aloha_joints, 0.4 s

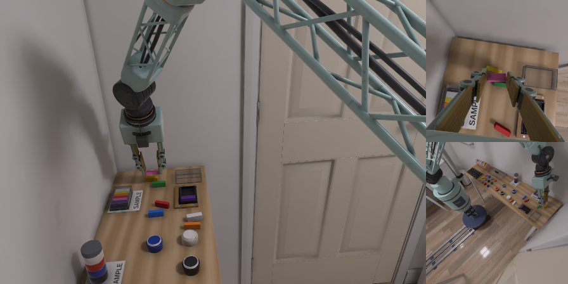R joints -36 51 86 -27 28 58, 868 522 77, 37 0 -93, 0 -100 0, 46. Torso joints 148. Camera -65 392 618, 89 -8 -44, -11 -99 -3
[-0.630, 0.882, 1.508, -0.473, 0.489, 1.020, 0.26, 0.148]

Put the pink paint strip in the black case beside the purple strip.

[-0.605, 0.894, 1.415, -0.085, 0.767, 0.788, 0.23, 0.148]
